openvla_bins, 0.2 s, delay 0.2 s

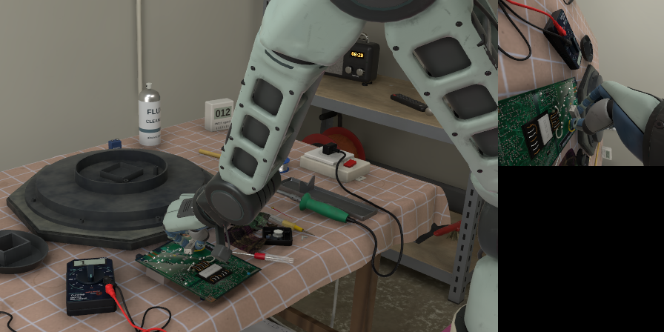R -92 124 1093, 11 55 83, -96 -17 23, 3, tips 11 28 104, 14 50 105, 5 37 55, -9 35 49, -18 34 45. Camera 577, 4 -93 -37

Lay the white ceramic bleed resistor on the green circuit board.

129 131 129 130 127 131 0 128 128 128 128 128 128 128 128 128 128 128 128 128 128 128
